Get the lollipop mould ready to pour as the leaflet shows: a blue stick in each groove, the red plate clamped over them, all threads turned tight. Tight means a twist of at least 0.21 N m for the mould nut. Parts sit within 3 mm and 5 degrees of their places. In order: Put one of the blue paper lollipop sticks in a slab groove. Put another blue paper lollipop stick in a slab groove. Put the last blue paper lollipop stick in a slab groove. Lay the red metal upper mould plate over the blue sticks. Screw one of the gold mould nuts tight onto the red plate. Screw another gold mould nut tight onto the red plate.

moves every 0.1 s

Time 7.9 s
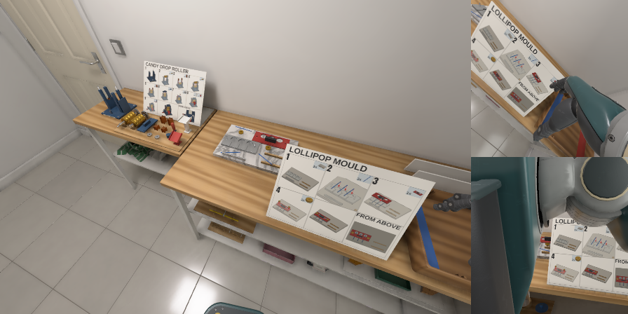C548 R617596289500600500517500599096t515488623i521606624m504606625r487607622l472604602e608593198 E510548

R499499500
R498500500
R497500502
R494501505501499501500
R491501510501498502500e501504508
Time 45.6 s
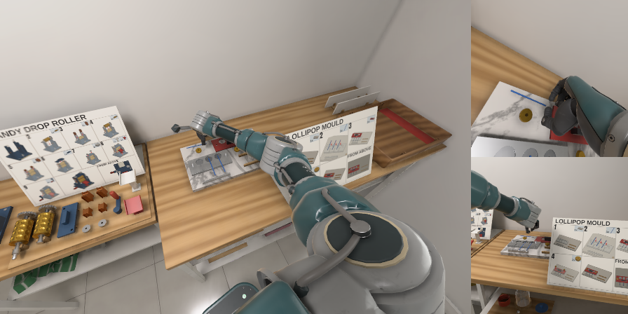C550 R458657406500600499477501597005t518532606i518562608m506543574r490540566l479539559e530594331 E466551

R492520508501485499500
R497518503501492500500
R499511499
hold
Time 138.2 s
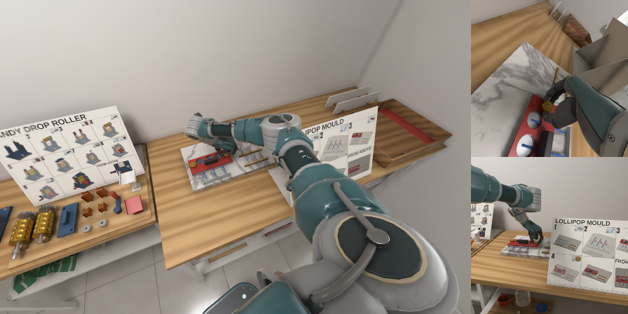C550 R487658387500600500596500528018t511529624i524562625m507563625r490541558l479540552e529581337 E466551

R500498497500518500500r500501498
R500498497500517500500t511531487l500501499
R500498497500513500500t513532487r499501499
R500498497501509500500
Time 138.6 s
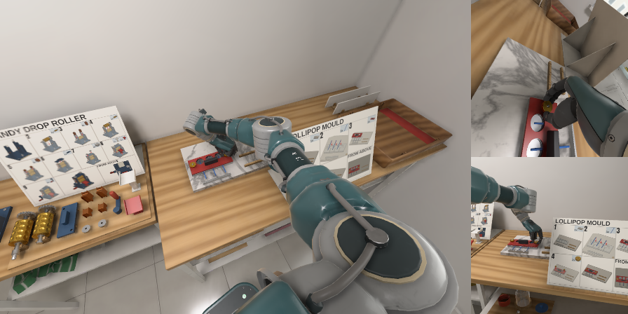C551 R487658386500600500600500506018t509529624i524562625m507563625r490542556l478541551e523583335 E466551

R500499498500500500500
Rt514531487m498483492r500501500
hold
Rt515531487i497486495
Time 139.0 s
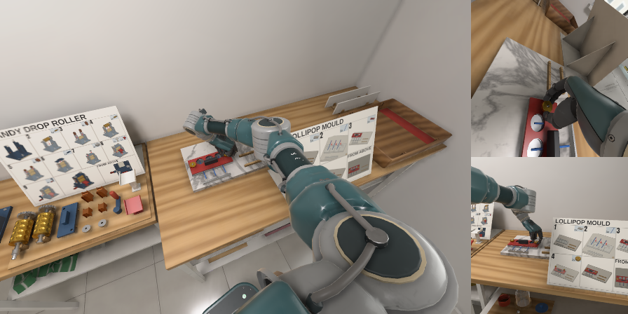C550 R487658387500600500600500506018t510529624i524562625m507563625r490543556l478542551e523583336 E466551

hold
Rt514528489i497487495m499484493
R501499498500500500500t506513496i499494498m500493497
R501499498500499500500t499500500i500500499m501500500
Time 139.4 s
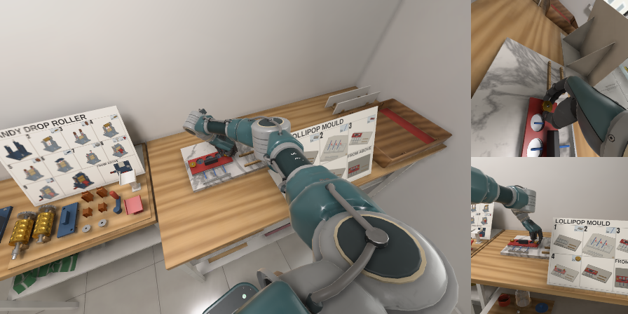C550 R487658387500600500600500507019t511529624i524562625m506563625r490543556l478542551e523583336 E466551

R500499498500498500500t499499500i500501500m500501500
R500499498500498500500t499499500i500502500m500502500
R500499498500497500500t500499500i500502501m499502500
Rt500497499i500504500m500504500
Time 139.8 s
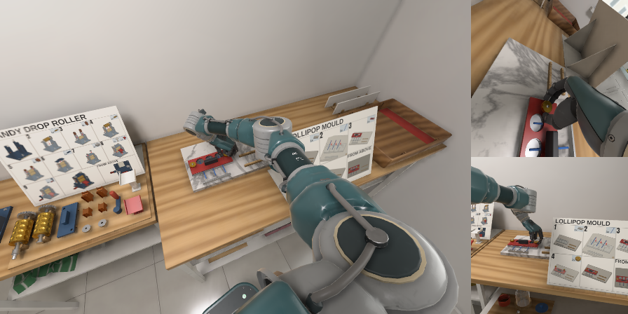C550 R487658387500600499600500509023t510526624i524564625m507565626r490543556l478542551e524583336 E466551

R500499498501498500500t502492500i499509500m500508500r500499502l500499504
R500499498501497500500t504494500r500498506l500499503
Rt504497501r500499504l501498506
Rl500499503
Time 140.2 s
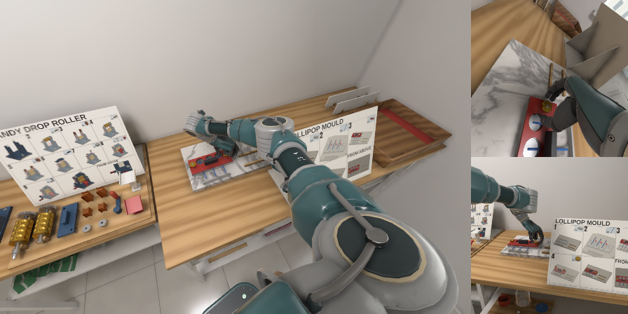C550 R487658386500600500599500514038t513520624i524573625m507573626r490541561l478540555e525583336 E466551

Rr500500502l500500503
R499499499l500500502
Rt501500500r500500502
Rt501499500i500501501m500501500r500500502
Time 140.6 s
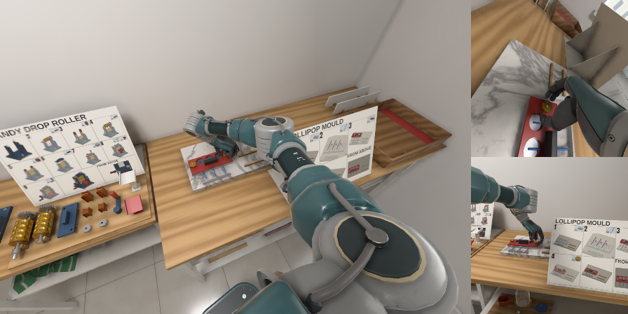C550 R487658387500600500599500513038t514520625i523573625m507573626r490541563l478539558e525583336 E466551

R500493498t501494500i500507501m500507500r500500502l501500501
R500484498t500491500i500509500m500509500r500500502l501500501
R501473497
R501464494r500499501
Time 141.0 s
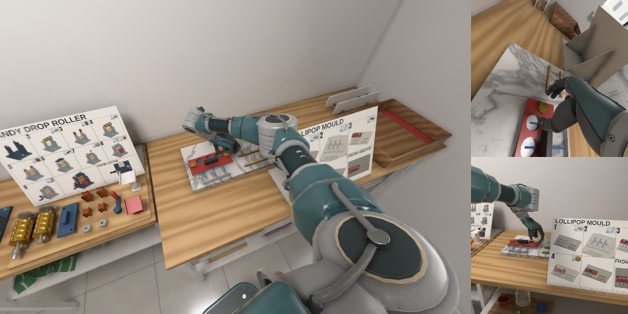C550 R487652386500600500599500514054t515512625i524582625m507582626r490541565l479539559e527580337 E466551

R504458486499500500500r500499501
R506456477e525481506
R509459469e529477505
R511464463e528470505
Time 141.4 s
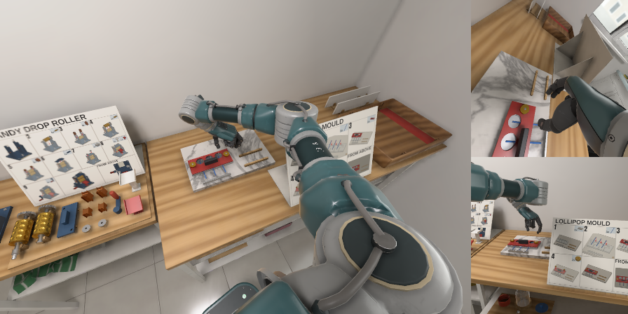C550 R490634379500600500599500514057t515511625i524583625m507583626r490540566l479539559e538572340 E466551

R512474462499501500500e524470504
R511482466e519475502
R507491477e513486500
R503496489e504495500
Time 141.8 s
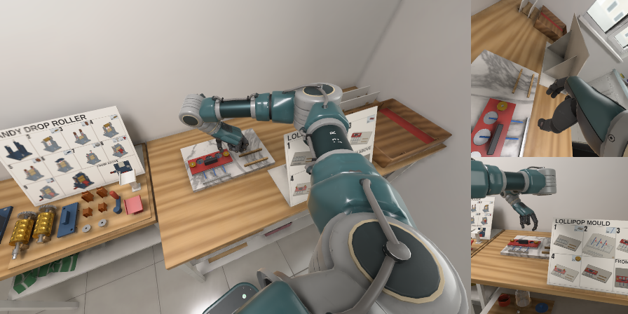C550 R494626366500600501599500514057t515511625i524583625m507583626r490540566l479539559e546563341 E466551

Re501499500
hold
hold
hold
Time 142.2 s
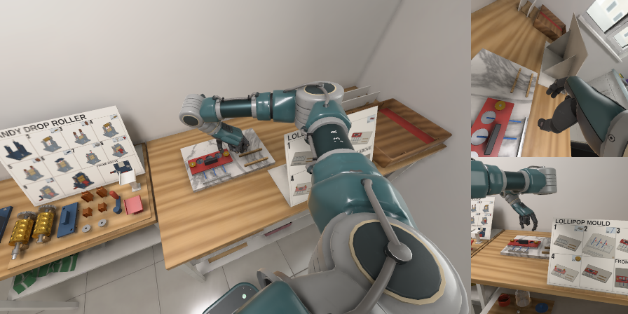C550 R495626366500600500599500514057t515511625i524583625m507583626r490540566l479539559e546562341 E466551

hold
hold
hold
hold
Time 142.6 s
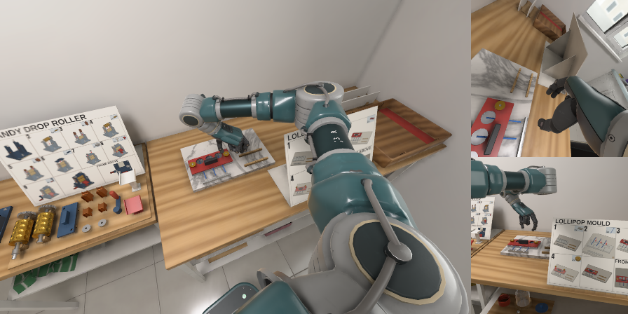C550 R495626366500600500599500514057t515511625i524583625m507583626r490540566l479539559e546562341 E466551

hold
hold
hold
hold
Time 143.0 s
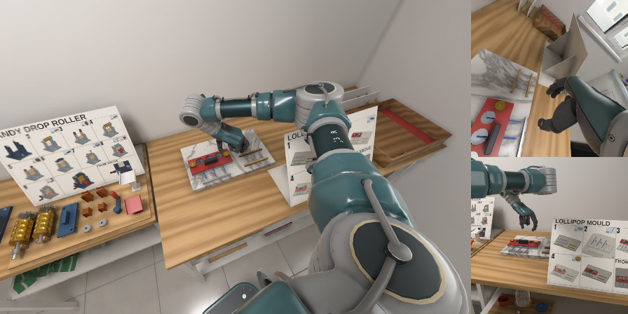C550 R495626366500600500599500514057t515511625i524583625m507583626r490540566l479539559e546562341 E466551

done
